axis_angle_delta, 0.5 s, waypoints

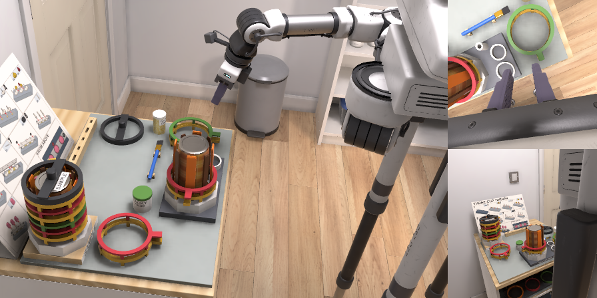R 567 -264 211, 29 -6 -95, -21 -98 -1, 29. Base. Camera 512 894 1005, 2 -77 -64, -99 -9 8

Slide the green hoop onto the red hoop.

position: -0.6 -4.3 -7.2; rotation: -0.03 -0.01 1.00 11.9
